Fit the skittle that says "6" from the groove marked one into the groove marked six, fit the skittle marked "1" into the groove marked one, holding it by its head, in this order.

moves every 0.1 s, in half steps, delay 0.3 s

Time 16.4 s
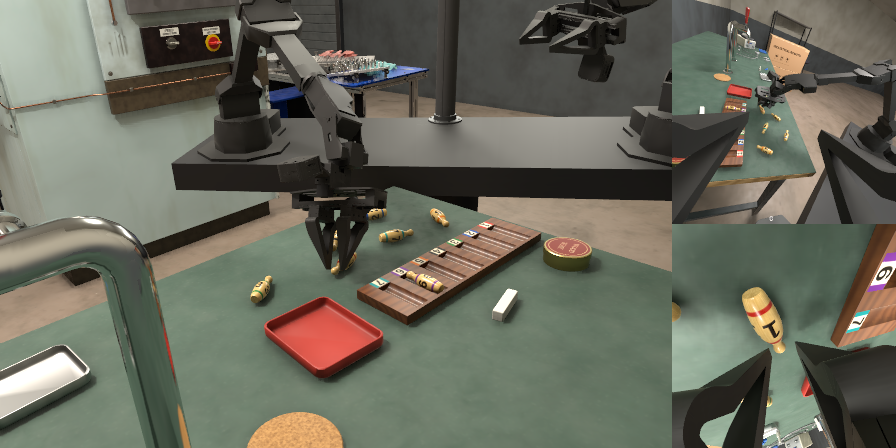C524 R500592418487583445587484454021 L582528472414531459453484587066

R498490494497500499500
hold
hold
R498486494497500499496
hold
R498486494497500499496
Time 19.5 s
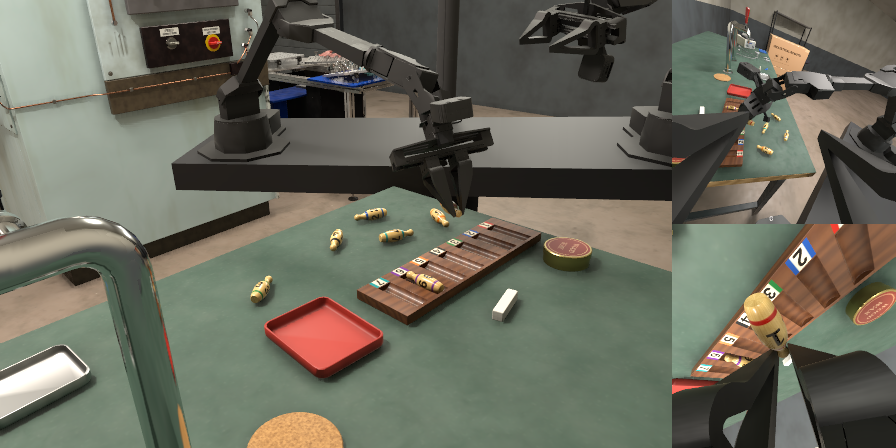C524 R552578431522580444593501538010 L582528472414531459453484587066

R561486511494468500500
R546486505495478498500
R534484499494486496500
R527482497494492494500
R520480497
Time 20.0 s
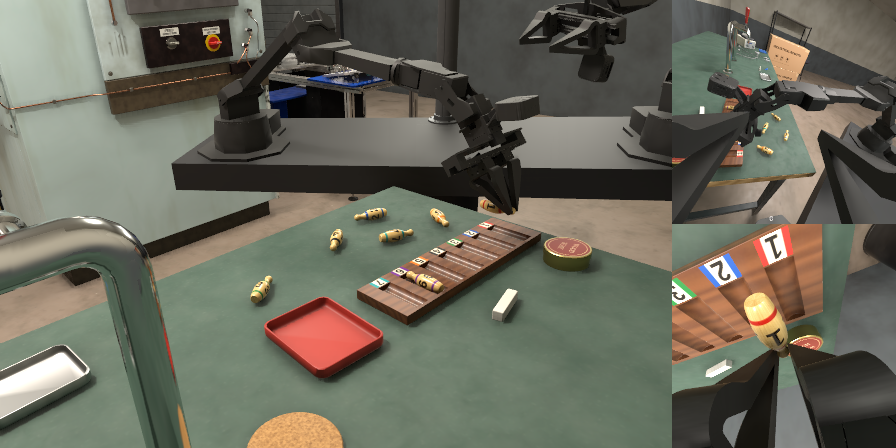C524 R569581436536580452573508568010 L582528472414531459453484587066

R516478499
R515476499
hold
hold
hold
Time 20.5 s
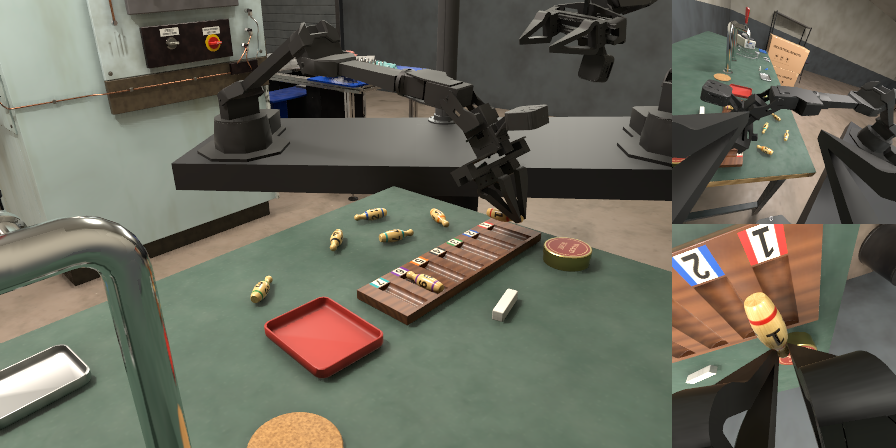C524 R571584436538580453571508570010 L582528472414531459453484587066

R514458504490500491500
R519444506484500484500
R524440509481502481500
R529436509478500480500
R523468511485500486500
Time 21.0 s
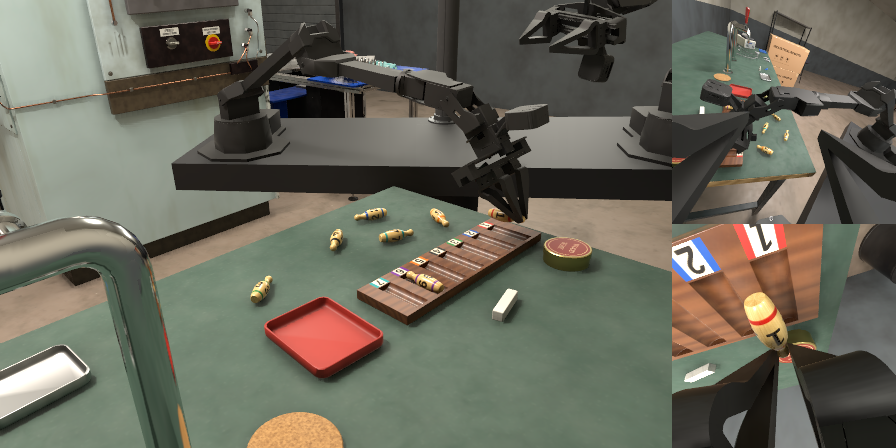C524 R571587436538579452571508570010 L582528472414531459453484587066

R514502510491498492500
R512500504
hold
R510484499
hold
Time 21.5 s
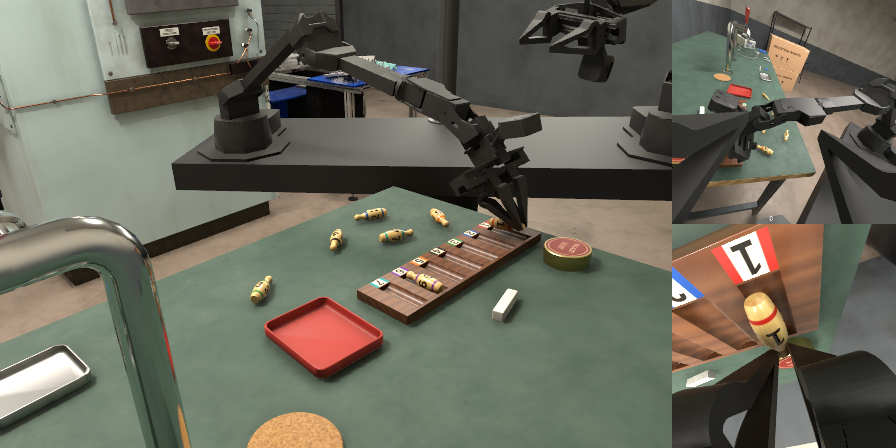C524 R573589438542574447572509569010 L582528472414531459453484587066

hold
hold
hold
R515454501496500493500
R518436502493500492500
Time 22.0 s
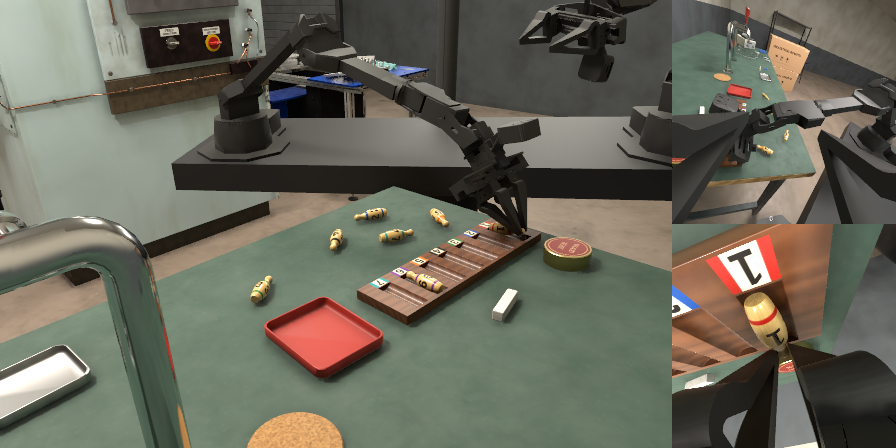C524 R573590438542573447572509569010 L582528472414531459453484587066

R518446504
R517458507496500493500
R515466506
R511470502496498495500
hold
hold
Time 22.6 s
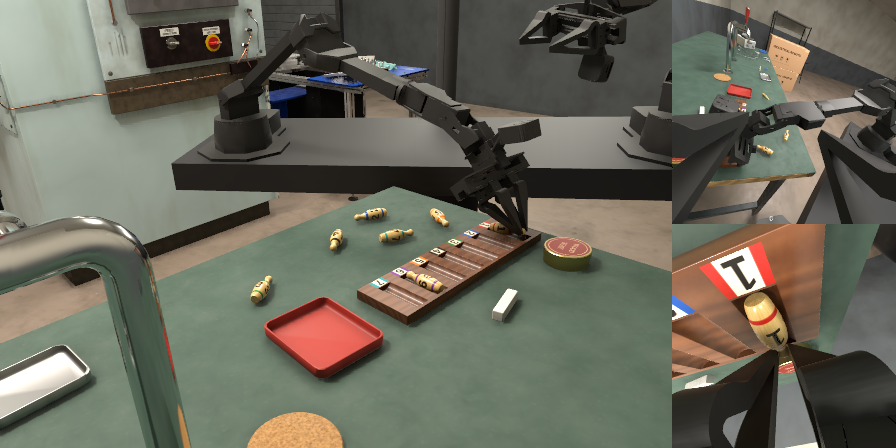C524 R574590439542573447572509569010 L582528472414531459453484587066

hold
hold
R510466499496500495519
hold
hold
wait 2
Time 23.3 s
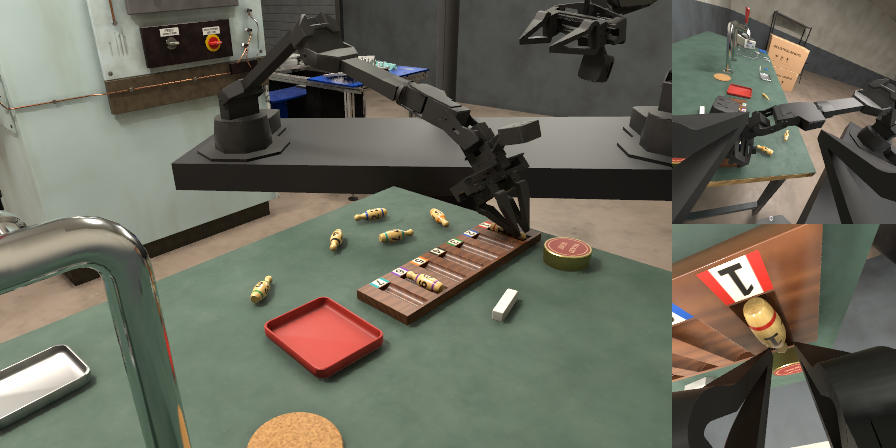C524 R574590439542573447572509569029 L582528472414531459453484587066

R512450498496498493500
R515422495493498492500
R515400495492498490500
R513382494
R507360502
R494346513492498490512
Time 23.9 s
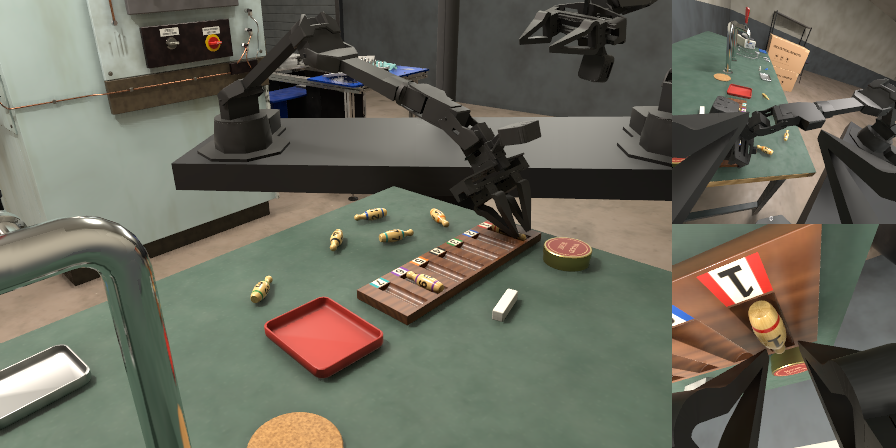C524 R574591439542574447572508569029 L582528472414531459453484587066

R474342530
R458340544494498494513
R447342554491500492500
R439346563491500492508
R440360567
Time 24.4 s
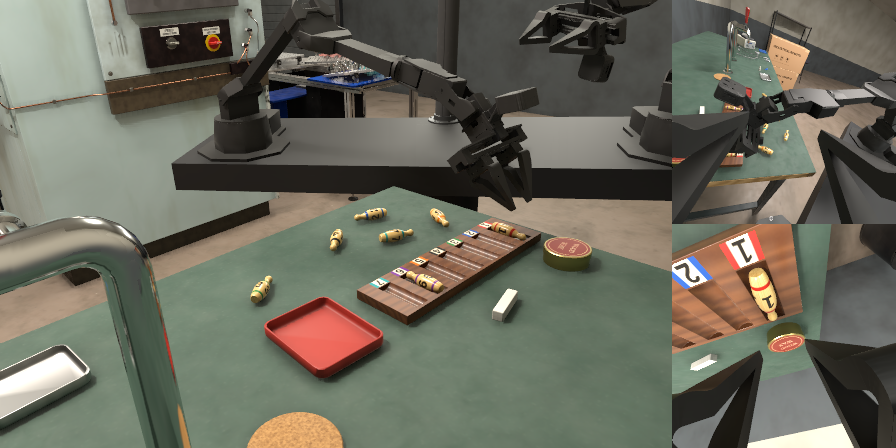C524 R571575442543573447572508569053 L582528472414531459453484587066

R447378567496498493504
R456398557
R463416546496500495500
R474432534
hold
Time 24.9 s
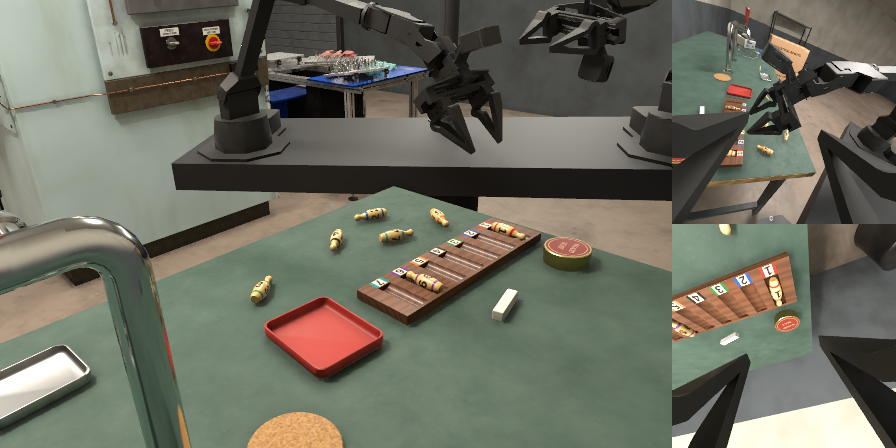C524 R559556453543573446572508569066 L582529472414531459453484587066

hold
hold
hold
hold
hold
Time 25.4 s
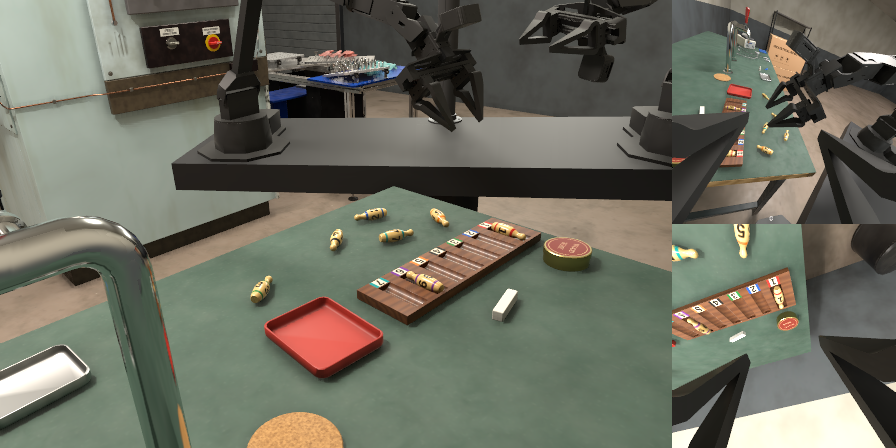C524 R554552458542573447572509569066 L582529472414531459453484587066

hold
hold
hold
hold
hold
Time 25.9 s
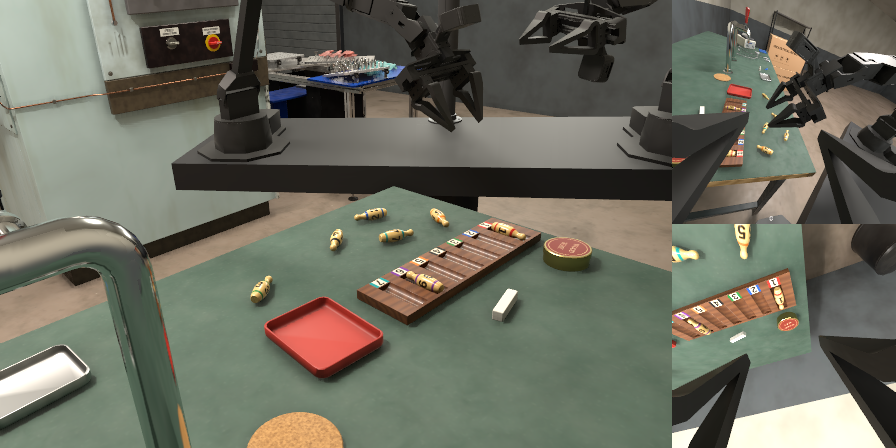C524 R554552458542573447572509569066 L582529472414531459453484587066

hold
hold
hold
hold
hold
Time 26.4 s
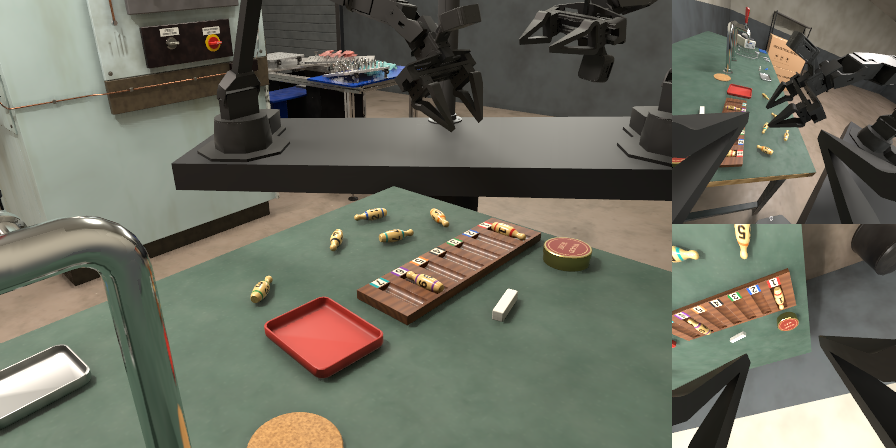C524 R554552458542573447572509569066 L582529472414531459453484587066

done
